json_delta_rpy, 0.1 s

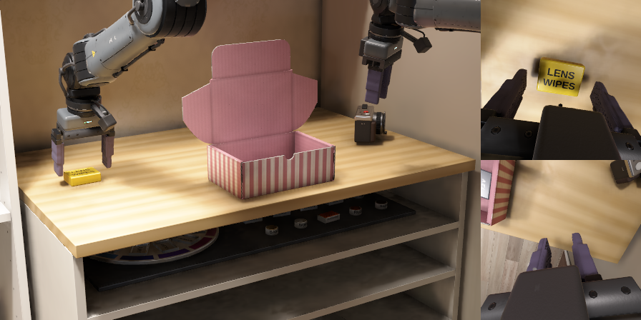R 344 -238 161, 17 0 -99, 49 -87 9, 32. L 575 332 39, 21 1 -98, 3 -100 0, 93. Base. Camera -960 805 527, 84 -46 -29, -48 -87 -1

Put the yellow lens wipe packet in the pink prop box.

{"left": {"position": {"x": 1.4, "y": 0.3, "z": -5.8}}}
